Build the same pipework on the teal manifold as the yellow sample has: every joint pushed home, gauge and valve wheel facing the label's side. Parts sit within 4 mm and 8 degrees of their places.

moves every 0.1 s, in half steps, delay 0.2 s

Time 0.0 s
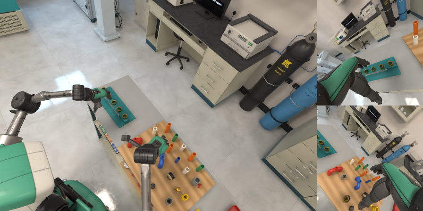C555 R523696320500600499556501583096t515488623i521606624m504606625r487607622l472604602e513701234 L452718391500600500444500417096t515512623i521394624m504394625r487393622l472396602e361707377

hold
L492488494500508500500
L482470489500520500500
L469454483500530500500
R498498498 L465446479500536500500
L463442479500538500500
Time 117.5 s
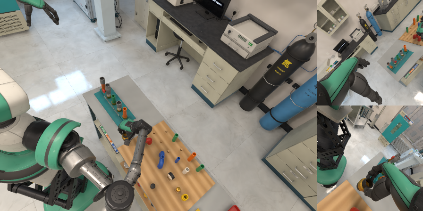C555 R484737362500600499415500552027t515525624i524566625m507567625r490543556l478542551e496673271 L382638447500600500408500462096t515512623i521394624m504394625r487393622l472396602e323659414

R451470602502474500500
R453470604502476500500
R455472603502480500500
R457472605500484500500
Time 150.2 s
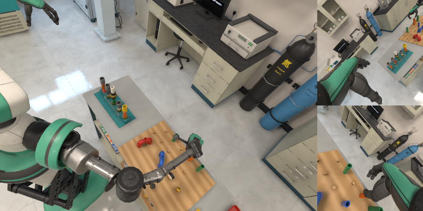C555 R583736341499600500552501585037t515521624i524573625m506573625r490540566l478539560e501672280 L382638447500600500408500462096t515512623i521394624m504394625r487393622l472396602e323659414

R535518477
R516522488
R504516498
hold
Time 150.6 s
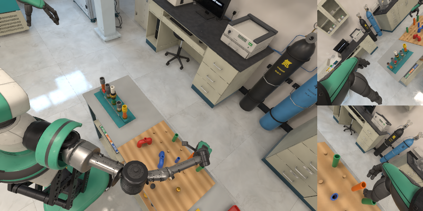C555 R592740336499600500557500582037t515521624i524573625m506573625r490540566l478539560e504675285 L382638447500600500408500462096t515512623i521394624m504394625r487393622l472396602e323659414

hold
hold
R500510500
R500522502498502500500t500503500i500497500m500497500
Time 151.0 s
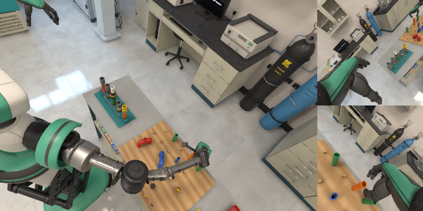C555 R592741336500600500557500582037t515521624i524573625m506573625r490540566l478539560e504675285 L382638447500600500408500462096t515512623i521394624m504394625r487393622l472396602e323659414

R500534504t500505500i500495500m500495500
R500540502t500505500i500495500m500495500
R502536500t500505500i500495500m500495500
R500526500t500504500i500495500m500495500
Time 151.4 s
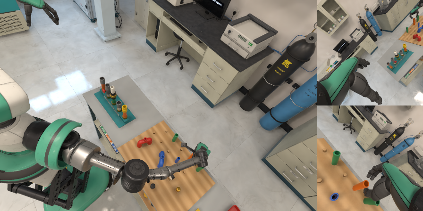C555 R592747336500600499557501582028t515525624i524568625m506568625r490540566l478539560e505676287 L382638447500600500408500462096t515512623i521394624m504394625r487393622l472396602e323659414

R500516500t500504500i500495500m500495500
Rt500504500i500495500m500495500
R500504500t500499500i500499500m500494500
Rt500503499i499498499m500499499
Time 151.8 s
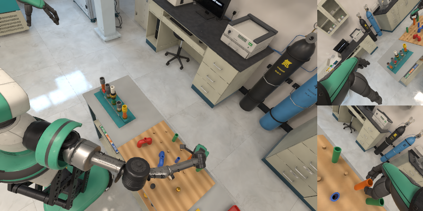C555 R592751336500600499557501582019t515528625i524563626m506563626r490540566l478539560e505677289 L382638447500600500408500462096t515512623i521394624m504394625r487393622l472396602e323659414

Rt501509497i499497498m500498498r500500498l501500498
Rt501513497i499496499m500498498r500500497
Rt501511497i499495499m500496498l501500497
R498490500r500500497
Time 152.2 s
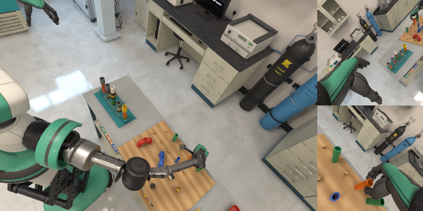C555 R592751336500600499557501582018t515530624i524563625m506562625r490540564l479539558e505678289 L382638447500600500408500462096t515512623i521394624m504394625r487393622l472396602e323659414

R498476500i499494498r500500497l501500497
R500454500m499495498
R498434504r500500497l500500498
R492416514500498500500t501511497i499494498l500500498
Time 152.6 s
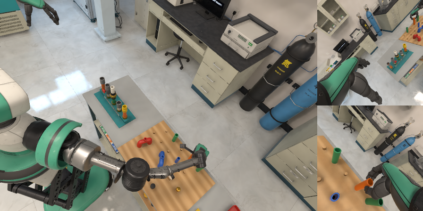C555 R592747336500600499557501582018t515530624i523563625m506562625r490540561l479539555e505676287 L383638447500600500408500462096t515512623i521394624m504394625r487393622l472396602e323659414

R485402528500496500500r500501497l500500498
R474406549500494500500l500501498
R462422571500492500500
R453446590500488500500
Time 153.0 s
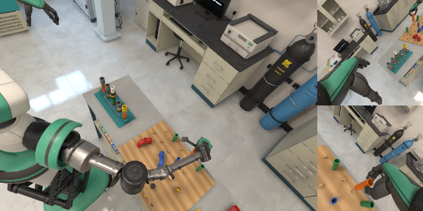C555 R589729342500600499555501583017t515530624i523563625m506562625r490540558l479540553e503673284 L382638447500600500408500462096t515512623i521394624m504394625r487393622l472396602e323659414

R445466598500486500500t500511497r499501499l500501499
R439478600502484500500
R433484598502482502500
R429484594500482502500r500502499l500501499
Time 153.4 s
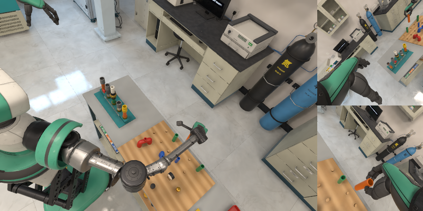C555 R578721361501600499548500588017t514530624i523563625m506562625r490541556l478541551e504672286 L382638447500600500408500462096t515512623i521394624m504394625r487393622l472396602e323659414

R425486590500482500500
R421488587502480500500
R417490585502478500500
R412488579500478500500
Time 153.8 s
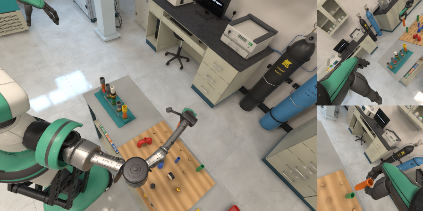C555 R563718379500600500536500593017t514530624i523563625m506562625r490543556l478542551e505673290 L382638447500600500408500462096t515512623i521394624m504394625r487393622l472396602e323659414

R408490575500478500500
R404490569500480502500
R400490565500478502500
R396490559500478500500
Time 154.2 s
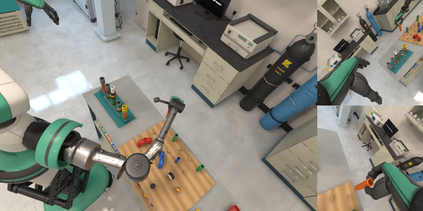C555 R545716395500600500521500598017t514530624i523563625m506562625r490543556l478542551e507674295 L382638447500600500408500462096t515512623i521394624m504394625r487393622l472396602e323659414

R394490553502478500500
R391492547502480500500
R391492541500480502500
R387494538500480502500
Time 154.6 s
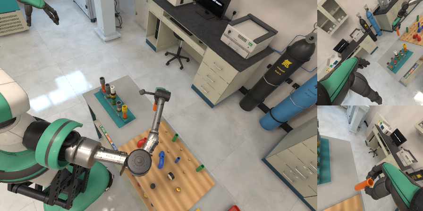C555 R524714406501600500506500600017t514530624i523563625m506562625r490543556l478542551e508676299 L382638447500600500408500462096t515512623i521394624m504394625r487393622l472396602e323659414

R385494532500480500500
R383496526500482500500
R385498522500484500500e505506532
R386502518500486502500e503504532
